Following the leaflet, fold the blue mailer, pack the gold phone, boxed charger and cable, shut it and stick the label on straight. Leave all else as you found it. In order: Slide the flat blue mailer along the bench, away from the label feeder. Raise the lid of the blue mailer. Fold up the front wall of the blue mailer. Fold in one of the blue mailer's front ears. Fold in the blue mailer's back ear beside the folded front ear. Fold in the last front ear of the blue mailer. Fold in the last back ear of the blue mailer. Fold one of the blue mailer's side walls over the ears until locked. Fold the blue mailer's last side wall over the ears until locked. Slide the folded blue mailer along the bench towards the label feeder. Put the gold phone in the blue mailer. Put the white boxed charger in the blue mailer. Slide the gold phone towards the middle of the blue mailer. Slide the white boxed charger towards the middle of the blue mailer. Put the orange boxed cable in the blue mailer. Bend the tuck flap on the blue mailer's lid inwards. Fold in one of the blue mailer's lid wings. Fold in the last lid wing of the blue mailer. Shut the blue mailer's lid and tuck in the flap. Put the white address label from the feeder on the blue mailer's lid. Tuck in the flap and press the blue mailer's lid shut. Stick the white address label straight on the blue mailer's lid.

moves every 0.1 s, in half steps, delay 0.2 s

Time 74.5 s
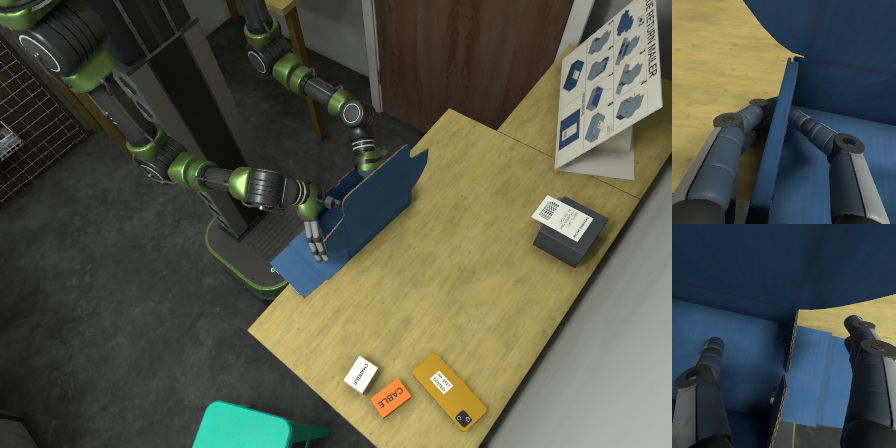C559 R465751391544583465444495417126t500425645i512572648m488574647e359721441 L511766430563560450436504423004t500511644i512491648m488489644e425721530

R445478460493504485500 L497504503500502500500
hold
hold
hold
hold
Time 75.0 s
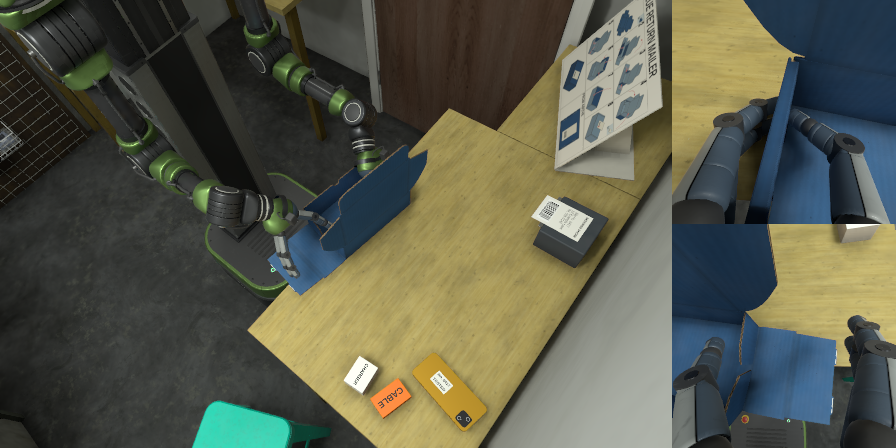C559 R454746382552577462441500419126t500425645i512574647m488574647e352721446 L510766430562560450435504424004t500511644i512491648m488489644e425721530

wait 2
L500502503500496500500
L501502504500492500500
L502502506500490500500
L502502506497488500500
L504502505499488498500
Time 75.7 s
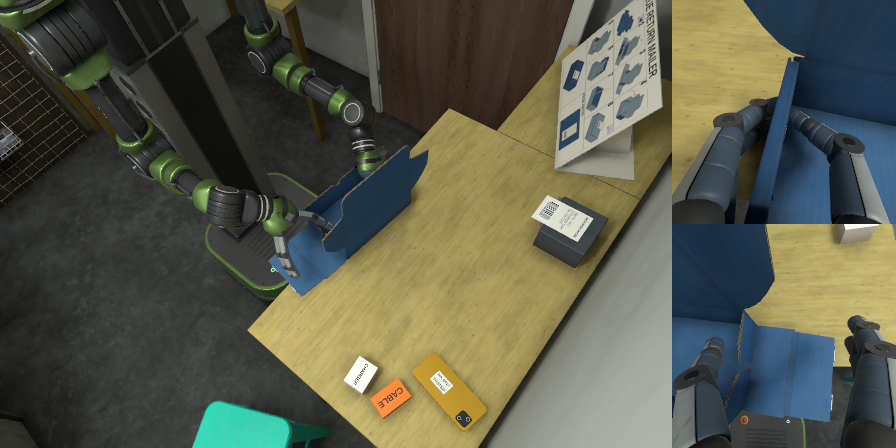C559 R454746382552577462441500420126t500425645i512574647m488574647e352721446 L511766430563561452437504422004t500512644i512491648m488489644e425721530

L503502503499486498500
L503502503499486498500
L503502503499486498500i500514494
hold
hold
